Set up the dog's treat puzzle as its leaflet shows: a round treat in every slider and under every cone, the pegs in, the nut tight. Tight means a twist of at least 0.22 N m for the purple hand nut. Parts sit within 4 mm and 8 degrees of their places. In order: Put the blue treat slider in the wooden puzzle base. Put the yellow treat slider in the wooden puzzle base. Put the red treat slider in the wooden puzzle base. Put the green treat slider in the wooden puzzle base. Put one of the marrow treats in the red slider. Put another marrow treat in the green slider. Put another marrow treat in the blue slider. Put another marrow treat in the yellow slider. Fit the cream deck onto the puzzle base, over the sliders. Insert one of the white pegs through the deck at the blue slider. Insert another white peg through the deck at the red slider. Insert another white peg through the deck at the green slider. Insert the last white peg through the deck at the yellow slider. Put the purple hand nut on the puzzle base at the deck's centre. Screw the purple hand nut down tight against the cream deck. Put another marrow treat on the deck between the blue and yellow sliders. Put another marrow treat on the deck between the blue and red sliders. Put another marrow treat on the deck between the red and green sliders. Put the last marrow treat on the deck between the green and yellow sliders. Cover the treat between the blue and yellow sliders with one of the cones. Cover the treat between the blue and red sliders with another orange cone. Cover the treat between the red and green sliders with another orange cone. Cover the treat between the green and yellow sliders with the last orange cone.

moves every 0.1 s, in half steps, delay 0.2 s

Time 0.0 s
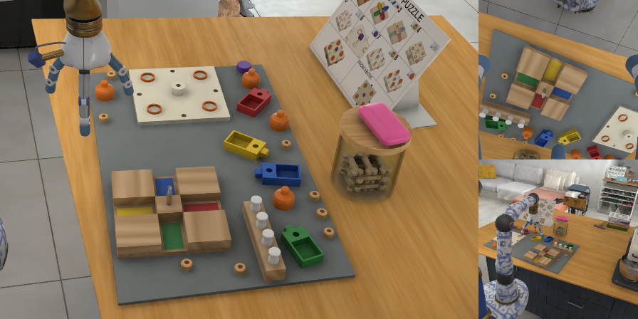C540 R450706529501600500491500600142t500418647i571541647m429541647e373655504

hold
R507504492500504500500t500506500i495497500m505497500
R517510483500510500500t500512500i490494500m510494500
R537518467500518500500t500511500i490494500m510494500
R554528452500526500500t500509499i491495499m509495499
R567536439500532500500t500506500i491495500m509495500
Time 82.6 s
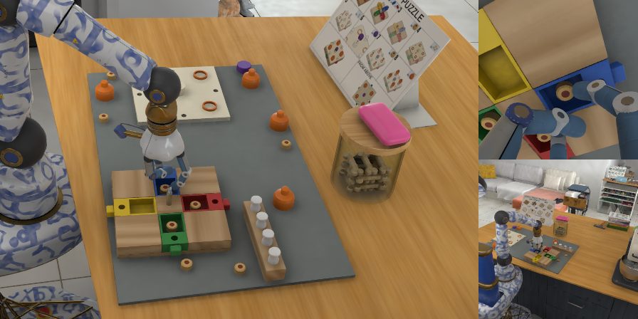C540 R483771551503600503570496572032t500520620i522513647m477513647e408676561

R522444427500560504500
R526466416500564504500t500500499
R527484414500566502500t500500499
R526498416498568502500
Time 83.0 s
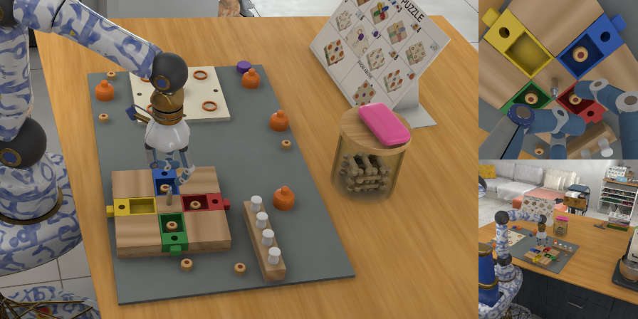C540 R486757540503600502591497541035t500520622i524514646m476514647e408676561

R526506418498568502500t500500499
R526516418498566502500t500499500
R524528418498564500500
R522548427498560500500t500499500
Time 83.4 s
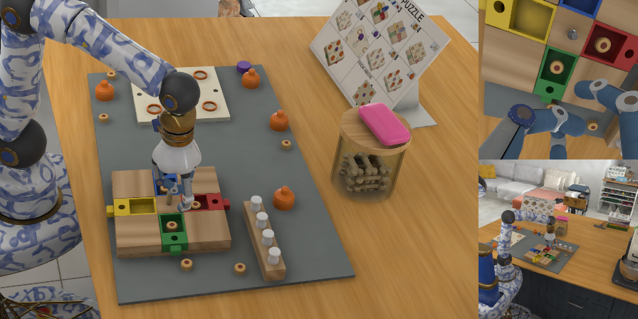C540 R492757522501600501600499492035t500519620i524514646m476514647e418677557

R519562439498556500500t500500499
R513566461498544500500
R506558478498532500500t500501498
R503542492498518500500
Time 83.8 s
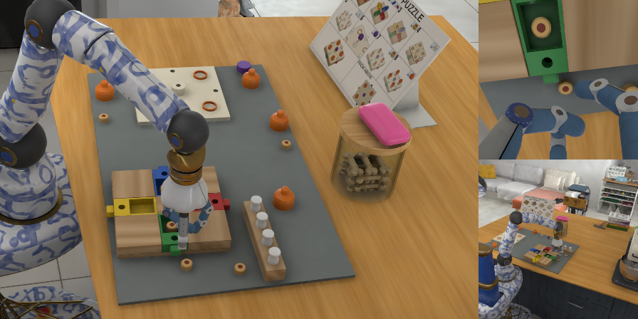C540 R496768507500600500587500451034t500519620i524514646m476514647e430681552

R502528498498510500500t500501500
R500514502t500500501
Rt500500502
R500498500500500498500t500499503
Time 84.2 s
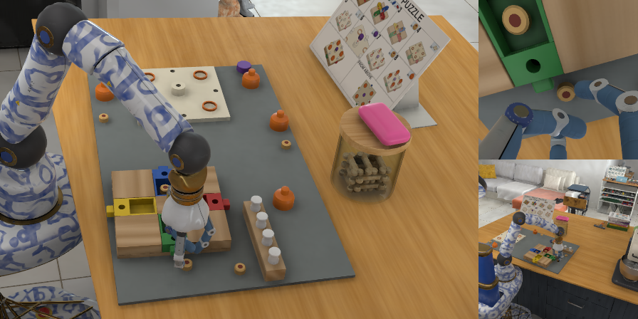C540 R497776505500600499580500440035t500520619i524514646m476514647e435683550

Rt500500502
Rt500500499
R500502500
R500508500
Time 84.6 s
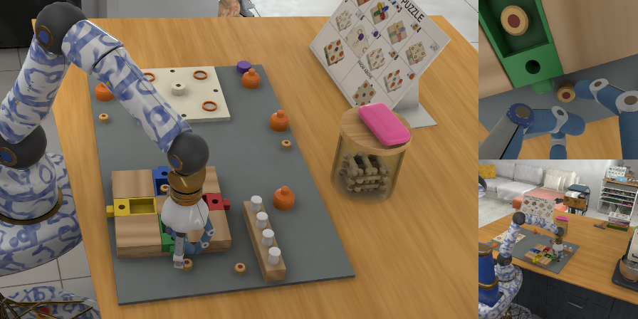C540 R497776505501600499580499440034t500519622i524514646m476514647e435683550

R500512500t500500499
R500518500t500500499
R500520500
R500516500
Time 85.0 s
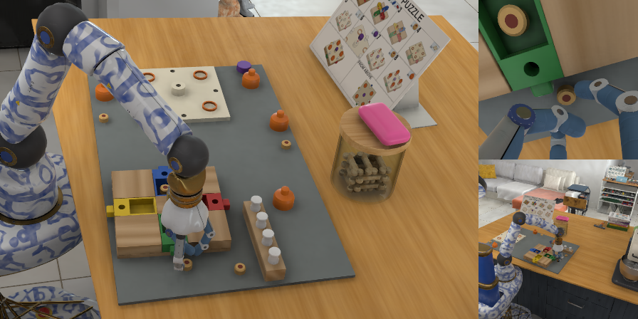C540 R497778505501600499580499440035t500519620i524514646m476514647e436683550

R500508500t500500499
hold
R500500500t500500498
Rt500500499
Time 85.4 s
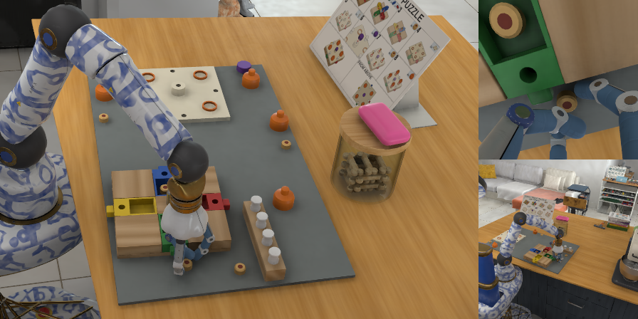C540 R497781505501600499580499440035t500520618i524514646m476514647e437683549

Rt500500501
Ri497499501m503498501
Rt500500502
Rt500500503i497498501
Rt500500503i497498501m503498501
Ri497498500m503498500
Rt500500499i496498500m504498500
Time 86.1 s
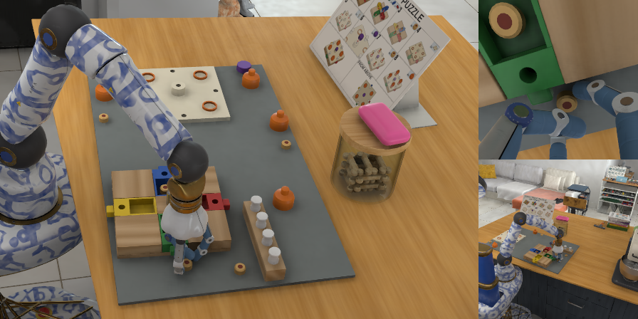C540 R497781505501600499580499440031t500520620i522513648m478513648e437683549

Ri496497499m505497499
Ri496497499m505497499
Ri495497499m505497498
Rt500500502m506498498
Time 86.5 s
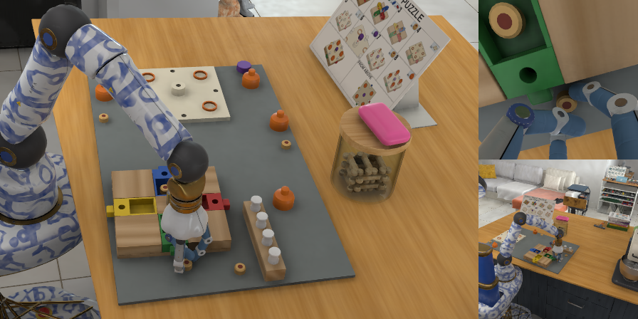C540 R497781505501600499580499440026t500520620i518510648m482510648e437683549

Ri494500499m507499498
Ri492500498m508500498
Rt500500499i491501497m508500497
R500498500t500499501i497500499m503500499
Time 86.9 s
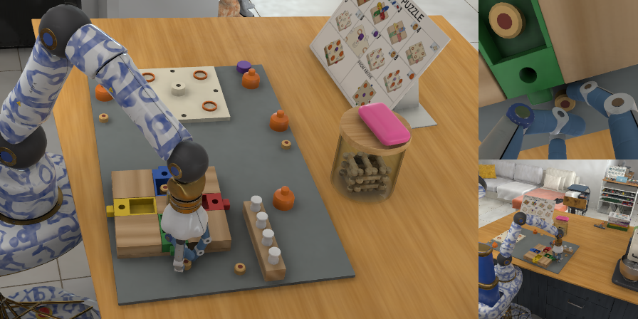C540 R497781505501600499580499440023t500520622i518509648m483508648e437683549

R500484500500504502500t500499500i498500499m502499499
R498468504500514502500
R489450517500530500500t500500499
R479440533500548500500t500501500m503500499
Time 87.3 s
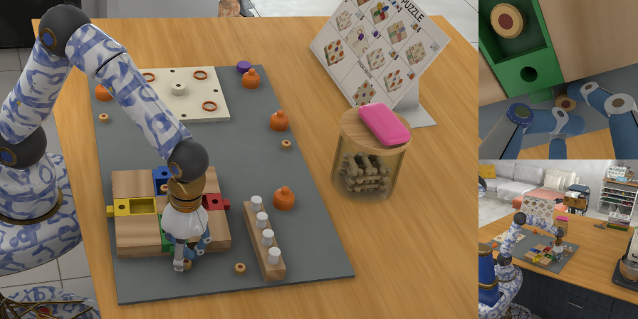C540 R497780505500600499579499439023t500519622i518509648m483509648e437683550

R468446546500560500500i498499499
R464462553500564502500
R461476559500566502500
R461486559502568502500
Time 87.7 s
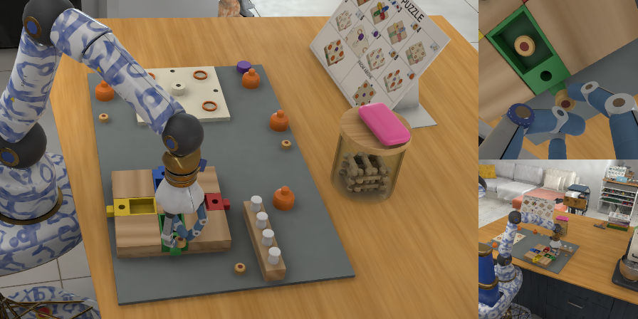C540 R493769511501600499556499417024t500520622i518509648m483509648e428680554

R461494559502568500500
R461498559500566500500
R459502563500566500500
R459508561502562502500
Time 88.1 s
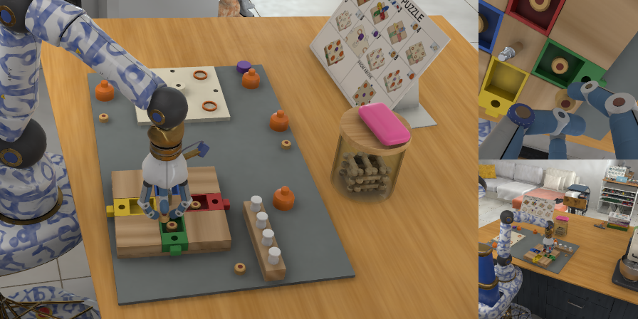C540 R484765524501600499510499401024t500520622i518509648m483509648e414677558

R466524552502552502500
R477538538502540500500
R486538521502524500500
R495530508502510500500
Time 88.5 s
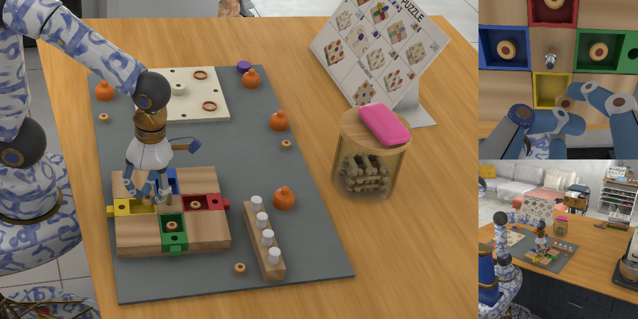C540 R476768537500600499466499406024t500520622i518509648m483509648e403676560

R500524500500504500500
R500518500
hold
R500502500
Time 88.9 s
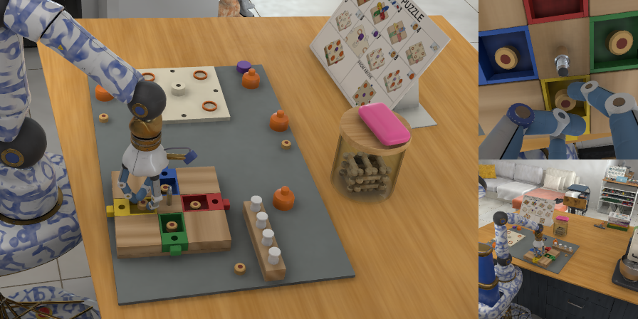C540 R475775540501600500455500411024t500520622i518509648m483509648e404676560

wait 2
Rt500499501i501501500m499501500
Rt500499500
hold
Ri501501500m499501500
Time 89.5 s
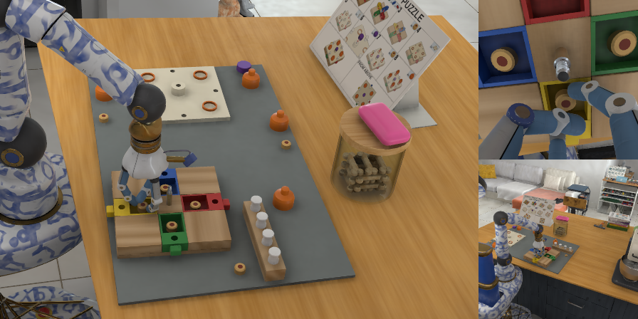C540 R475776540501600500455500411025t500520622i519509648m482509648e405676560

hold
hold
Ri501501500m499501500
hold
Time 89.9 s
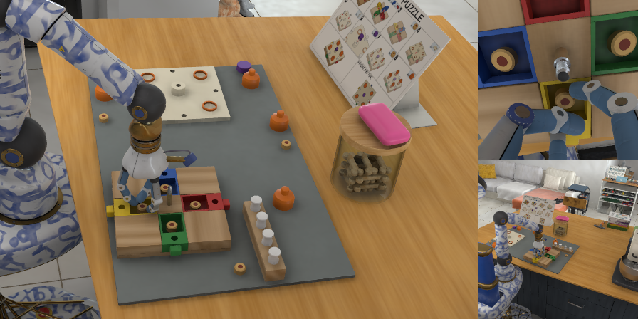C540 R475776540501600500455500411026t500519622i520510648m481510648e405676560

Rt500500499i500501500
Rt500500501i501501500m499501500
Rt500501500
Rt500500499i501501500
R500498500t500500499i502502499m498501499
R500492500
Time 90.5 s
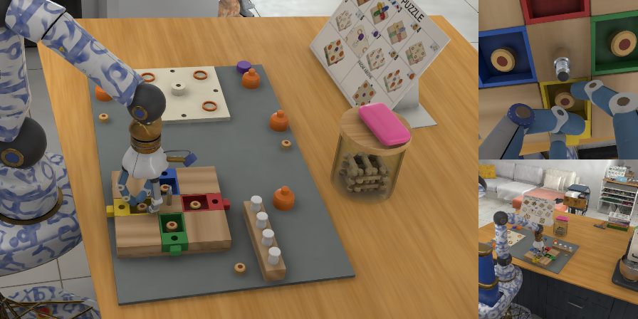C540 R475776540501600500455500411029t500519622i521512648m480511648e405676560

R500482500t500500499
R500476500t500501500i502501500m498501500
R500472500t500500501m498501500
R500478500t500500501m498501500
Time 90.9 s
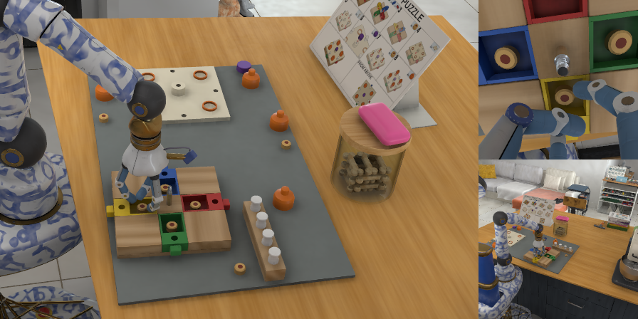C540 R475773540501600500455500411031t500519621i523513647m478512647e404676560

R500488500t500499500m498501500
hold
R500498500t500500499i501500499
hold
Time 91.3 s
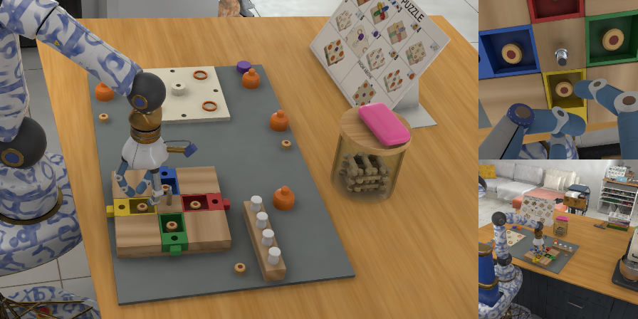C540 R475770540501600500455500411034t500519621i524514647m476514647e402676560

hold
R502482504500496500500t500484515i493497500m506496500
R503466514500492500500t500460525i498499500m502499500
R503460542500486500500t500457521i504503500m496503499
